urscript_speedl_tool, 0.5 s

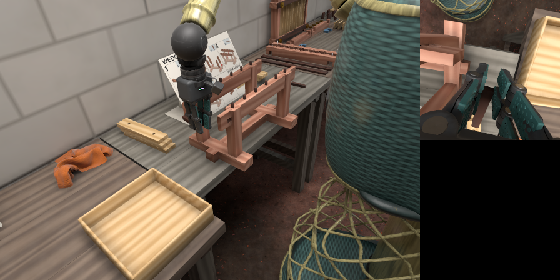R -71 430 680, -1 100 0, -76 -1 -65, 18. Base. Camera 1438, -6 59 81, 100 10 0

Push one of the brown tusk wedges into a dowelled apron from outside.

speedl(in_tool([0.153, -0.101, -0.111, 0.00, 0.00, -0.09]), a=5)
rq_move(255)
set_base([0.000, 0.000, 0.000])
